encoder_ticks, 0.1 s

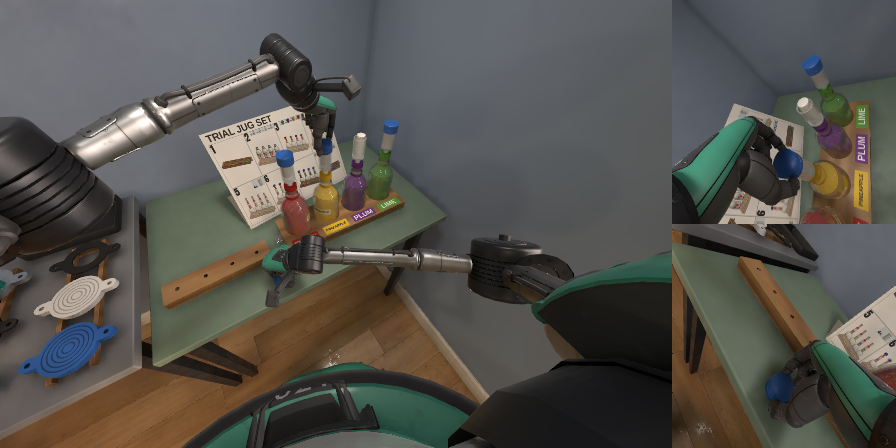R joints 44 29 -78 103 27 -53 32, 396 52 7, 0 0 -100, 70 71 0, 23, tips 15 20 124, 15 72 126, 6 44 74, -10 40 66, -22 39 60. L joints 90 5 -82 65 67 -62 28, 592 -119 272, 1 0 -100, -82 57 -1, 25, tips 14 -18 124, 14 -72 126, 7 -45 63, -10 -43 56, -22 -42 51. Torso joints 316. Base. Head -14 48. Camera 102 -19 576, 61 -17 -78, -24 -97 1
2545,2373,1161,3216,2350,1444,2416,23,15,20,124,15,72,126,6,44,74,-10,40,66,-22,39,60,3076,2108,1114,2787,2815,1345,2365,25,14,-18,124,14,-72,126,7,-45,63,-10,-43,56,-22,-42,51,316,0,0,2048,1887,2590

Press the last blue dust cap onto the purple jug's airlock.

2544,2372,1161,3215,2348,1444,2417,8,15,23,124,15,66,125,6,44,74,-10,40,66,-21,39,59,3085,2118,1120,2800,2818,1333,2369,37,15,-10,124,15,-83,126,7,-44,68,-10,-43,59,-22,-41,54,316,0,0,2048,1887,2590
